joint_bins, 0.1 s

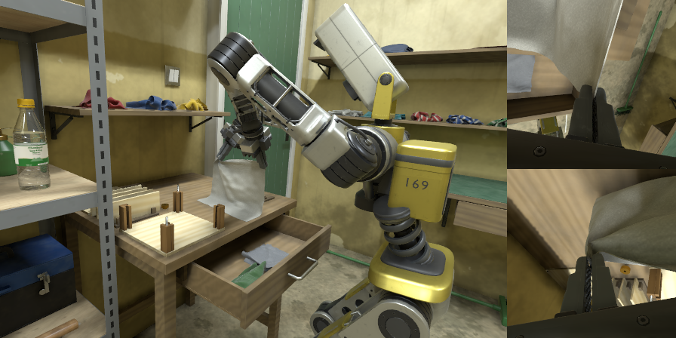R joints 92 17 -78 73 -109 76 158, 612 -24 979, 48 20 -85, -87 24 -43, 4. L joints 132 24 -127 107 -34 40 49, 404 -11 985, 1 -53 -85, 0 -85 53, 2. Torso joints 333. Base. Camera -130 791 1182, 57 -79 -22, -80 -59 6

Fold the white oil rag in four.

126 131 128 130 128 128 128 16 126 124 128 127 127 125 129 0 128 128 128 128
